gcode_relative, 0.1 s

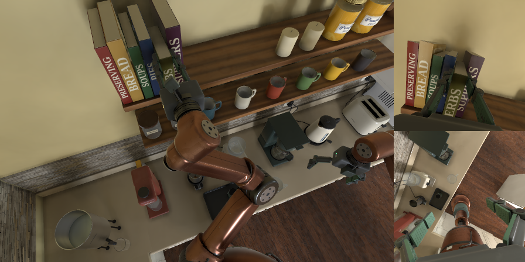R 557 -116 1640, 0 0 -100, 0 -100 0, 138. L 476 516 2068, 71 71 -4, 71 -71 0, 35. Camera 101 239 2499, 43 21 -88, 42 -91 -1

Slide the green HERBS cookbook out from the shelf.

T2 G91 G1 X-0.3 Y0.0 Z-0.4 A0.0 B0.0 C0.0 S26.1
